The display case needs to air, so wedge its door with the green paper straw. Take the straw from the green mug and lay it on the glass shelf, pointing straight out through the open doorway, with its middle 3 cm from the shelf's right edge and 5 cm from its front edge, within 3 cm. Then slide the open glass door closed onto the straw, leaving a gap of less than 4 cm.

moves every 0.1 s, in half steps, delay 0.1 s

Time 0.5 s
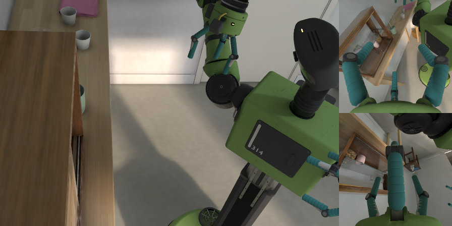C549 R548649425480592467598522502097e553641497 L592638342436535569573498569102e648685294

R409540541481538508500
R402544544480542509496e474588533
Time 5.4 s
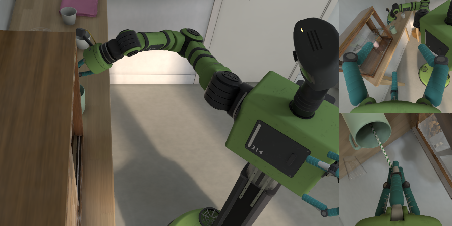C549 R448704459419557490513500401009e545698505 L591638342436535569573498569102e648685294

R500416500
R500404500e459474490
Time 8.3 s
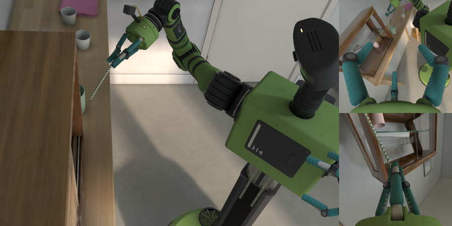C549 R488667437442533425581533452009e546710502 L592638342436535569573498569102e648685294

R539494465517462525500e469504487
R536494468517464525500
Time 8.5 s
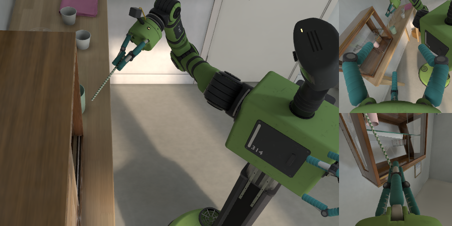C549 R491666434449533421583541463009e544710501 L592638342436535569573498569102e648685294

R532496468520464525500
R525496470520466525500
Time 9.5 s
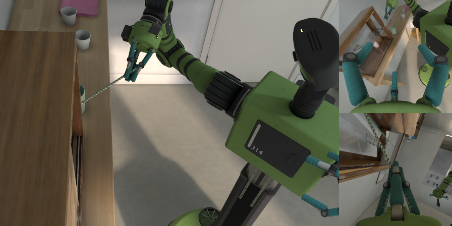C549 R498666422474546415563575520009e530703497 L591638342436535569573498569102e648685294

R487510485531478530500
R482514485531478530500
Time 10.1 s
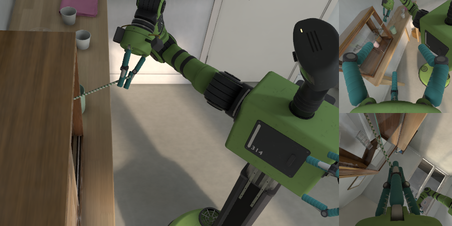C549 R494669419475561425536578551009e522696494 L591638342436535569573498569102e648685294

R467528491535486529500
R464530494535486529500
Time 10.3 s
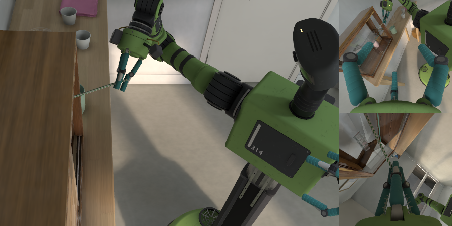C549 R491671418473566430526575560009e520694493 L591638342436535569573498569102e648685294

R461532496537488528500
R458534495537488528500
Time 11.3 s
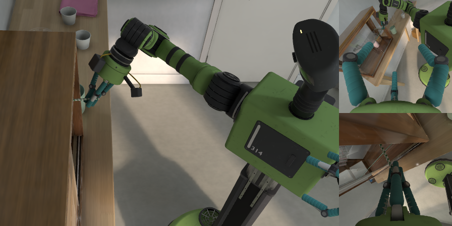C549 R471688417451581467493533594009e513686488 L591638342436535569573498569102e648685294

R457532505526500516500
R462530505518500512500
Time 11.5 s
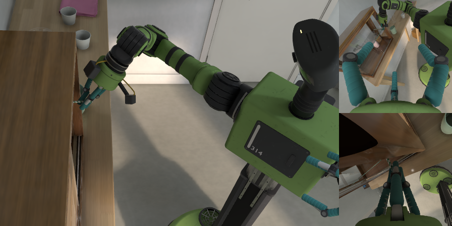C549 R467691417446581475491524597009e512685487 L591638342436535569573498569102e648685294

R473528504
R483526504
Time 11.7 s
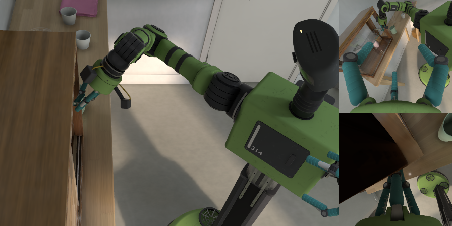C549 R464694417444580479490518598009e512685487 L591638342436535569573498569102e648685294

R493518505
hold
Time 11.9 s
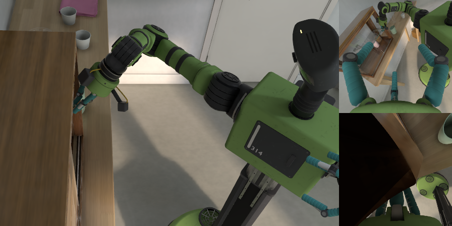C549 R463696418443580480490517598009e512685487 L591638342436535569573498569102e648685294

R501502502
hold
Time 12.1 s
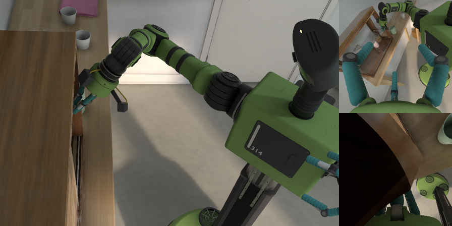C549 R462697418443580480490517598009e513685488 L591638342436535569573498569102e648685294

hold
hold
R500506500
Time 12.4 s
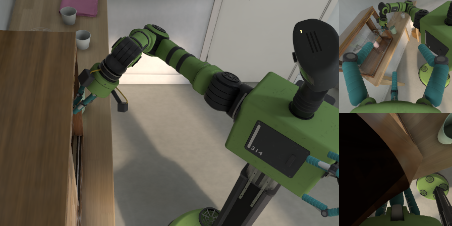C549 R463697418443580480490517598009e513685488 L591638342436535569573498569102e648685294

R500510500
R500510500
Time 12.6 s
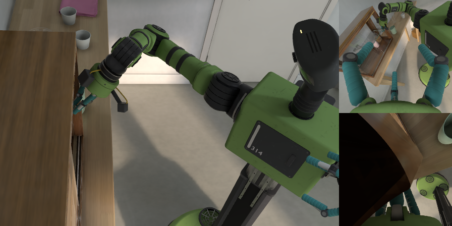C549 R463697418443580480490518598009e513685488 L591638342436535569573498569102e648685294

R500506500500500500511
hold
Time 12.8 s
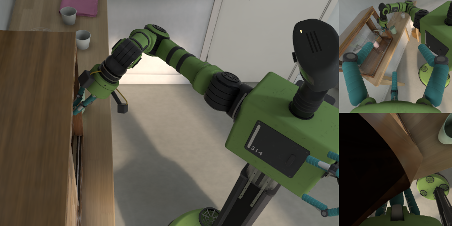C549 R462698418443579480490518598009e514686488 L591638342436535569573498569102e648685294

hold
hold
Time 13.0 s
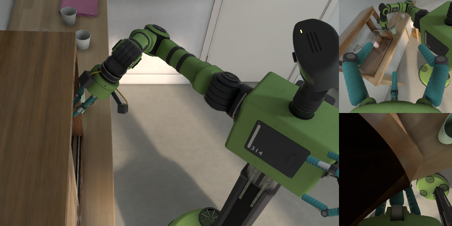C549 R463698418443579480490518598020e514686488 L592638342436535569573498569102e648685294

R501496502
R509480503
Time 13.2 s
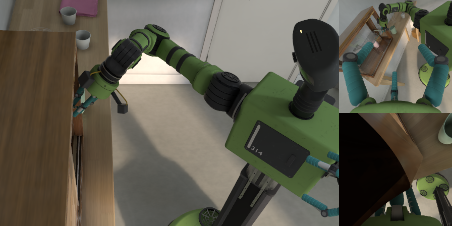C549 R462698418443580480490518598020e514686488 L591638342436535569573498569102e648685294

R522458504
R540430499497502500500
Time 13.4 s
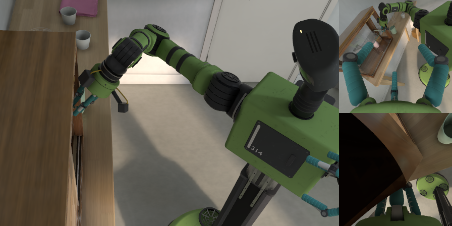C549 R463697418443580480490517598020e514686488 L591638342436535569573498569102e648685294

R551412486491506501500
R554420448482512505500
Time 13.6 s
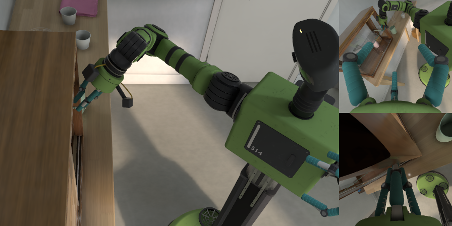C549 R467690418443579479491519598020e513685487 L591638343436535569573498569102e648685294

R549442412473520507500
R540468382467524508500
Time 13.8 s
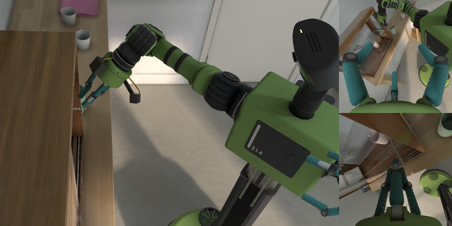C549 R471683414441577477494524597020e510683484 L592638343436535569573498569102e648685294

R532482371464526508500e452454421
R528490366461526507500
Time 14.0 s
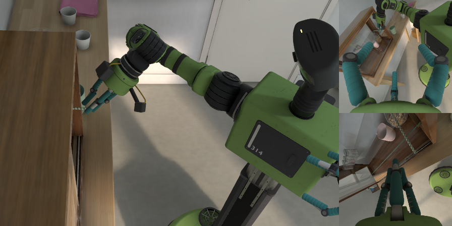C549 R475681404437573474500533594020e505679478 L592638343436535569573498569102e648685294

R529490367460526509480
R531492369460526509500
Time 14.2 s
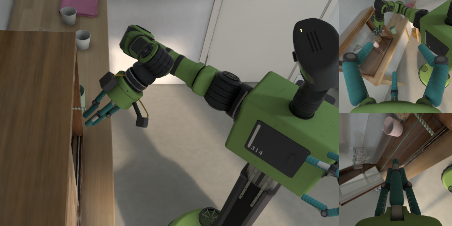C549 R477680393433569472507544590020e501675471 L591638342436535569573498569102e648685294

R532492368461526510500
R528492366461524510500
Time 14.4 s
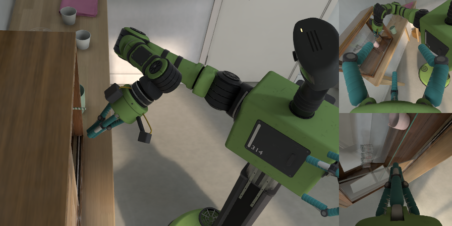C549 R480679382429564469512554583002e497671461 L591638343436535569573498569102e648685294

R521492369464522508500
R501494382472516505500
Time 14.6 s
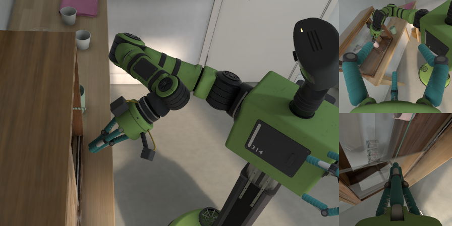C549 R482678370425558468517563576002e494668450 L592638343436535569573498569102e648685294

R481496403482510503500
R466498434
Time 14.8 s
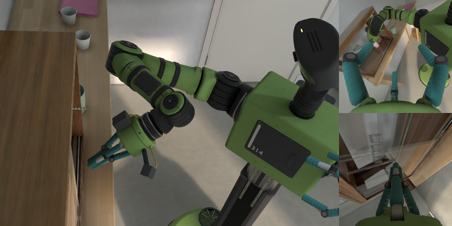C549 R482678360423554467519569570002e493666439 L591638342436535569573498569102e648685294

R458498461497502502500
R460498481
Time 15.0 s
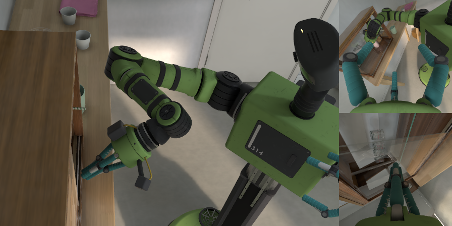C549 R480678354422554467520571568002e493666433 L592638342436535569573498569102e648685294

R467498494
R480500499
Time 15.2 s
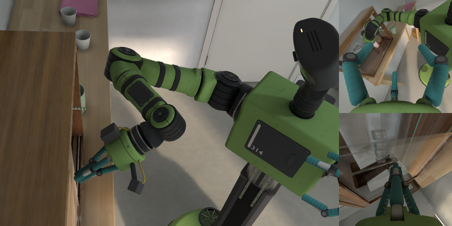C549 R476678352422553467520571568002e493666432 L591638342436535569573498569102e648685294

hold
hold
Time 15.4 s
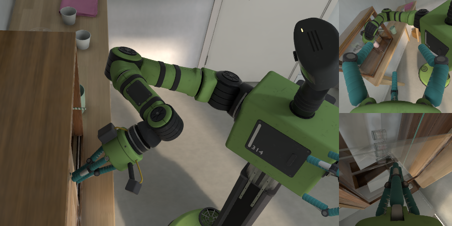C549 R476678352422553467520571568002e493666433 L592638343436535569573498569102e648685294

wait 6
R490500502
R487500516
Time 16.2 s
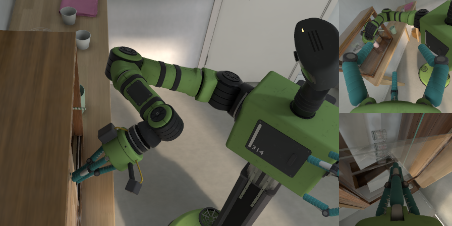C549 R476678352422553467520571568002e493666433 L592638343436535569573498569102e648685294

R484500533
R480500558
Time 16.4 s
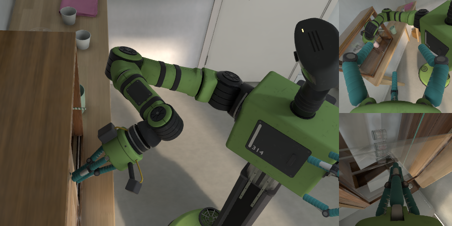C549 R476678353422553467519571568002e493666433 L592638342436535569573498569102e648685294

R477500579
R476500592
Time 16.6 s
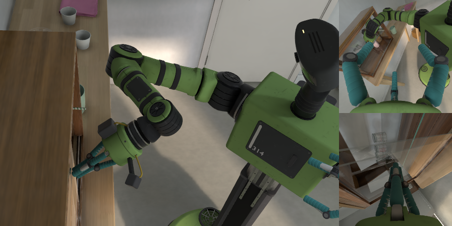C549 R475678357422553467519571568002e493667437 L592638342436535569573498569102e648685294

R474500596
R475500593
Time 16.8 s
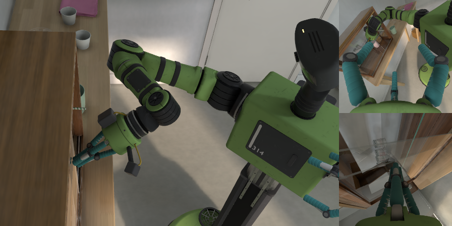C549 R474678364422553467519571568002e493669444 L592638342436535569573498569102e648685294

R475500590
R475500590
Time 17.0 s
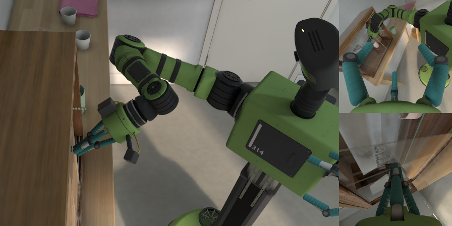C549 R473678372422553467519571568002e494670451 L592638342436535569573498568102e648685294

R476500592
R476500595
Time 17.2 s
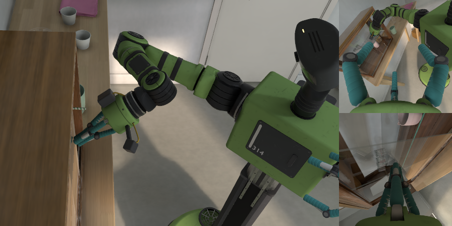C549 R472678379422553467519571568002e496672458 L592638342436535569573498568102e648685294

R476500595
R476500592
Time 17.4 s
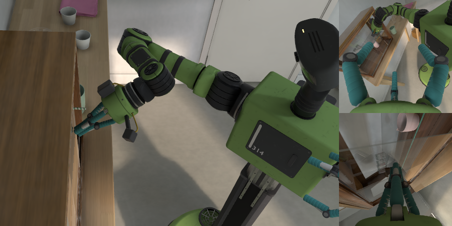C549 R471678386422553467519571568002e498675466 L592638342436535569573498568102e648685294

R477500586
R478500576
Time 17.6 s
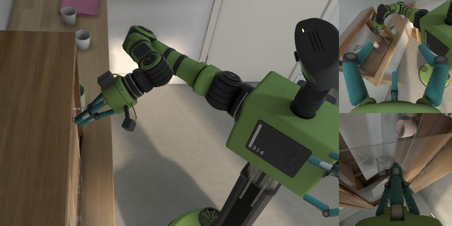C549 R470678394422553467519571568002e502677473 L592638342436535569573498568102e648685294

R480500565
R481500553
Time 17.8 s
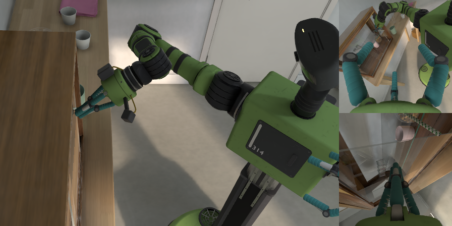C549 R469678400422553467519571568002e506680479 L592638342436535569573498568102e648685294

R484500543
R484500536e523520523
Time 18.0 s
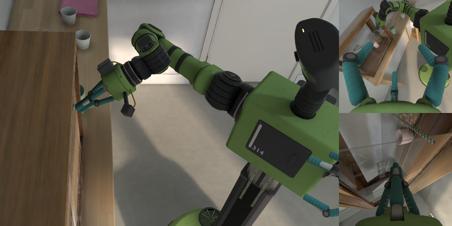C549 R469678403422553467519571568002e509681483 L592638342436535569573498568102e648685294

R483500529e515518514
Re508512511
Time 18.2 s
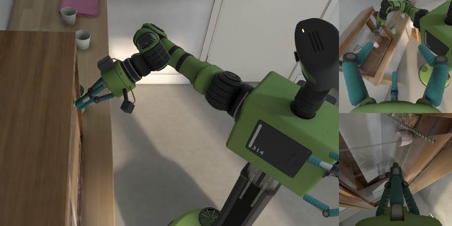C549 R468678406422553467519571568002e510683485 L592638342436535569573498569102e648685294

R486500512
hold
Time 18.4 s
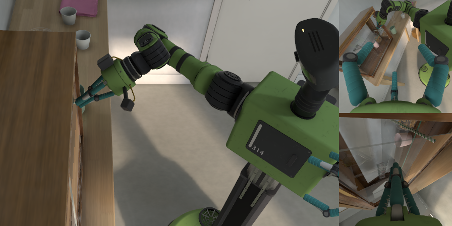C549 R468678407422553467519571568002e511684486 L592638342436535569573498569102e648685294

hold
hold
R510500508
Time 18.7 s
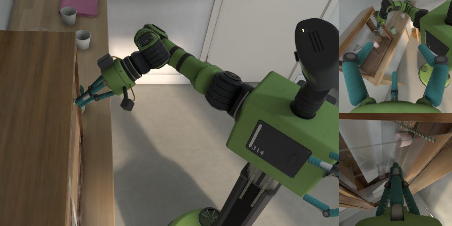C549 R468678407422553467520571568002e511684486 L592638342436535569573498569102e648685294

R535496508
R565478496
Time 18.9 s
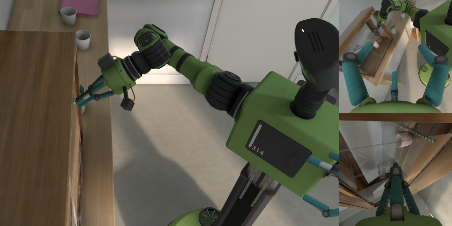C549 R469677408422553467520571568002e512684486 L592638342436535569573498569102e648685294

R586452477
R592428460
